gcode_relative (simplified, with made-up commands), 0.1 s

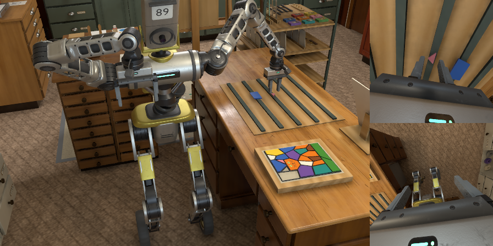R 317 -126 352, 0 0 -100, 0 -100 0, 110. L -143 594 47, 0 0 -100, 4 -100 0, 34. Base. Camera 1397 -177 931, -83 16 -54, 22 98 -5

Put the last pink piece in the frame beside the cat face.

T2 G91 G1 X0.6 Y-0.1 Z-5.1
